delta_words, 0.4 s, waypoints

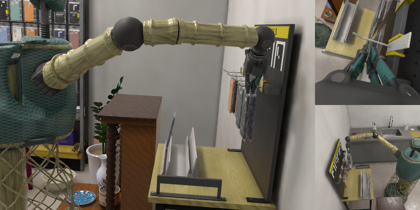R 390 227 1369, 4 86 50, 100 0 -6, 8. Base. Camera 717, 1 23 97, 100 -5 0

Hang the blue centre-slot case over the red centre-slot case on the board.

R left 2 up 26 away 14 tipnear 22 tipleft 2 open 1 B500500500
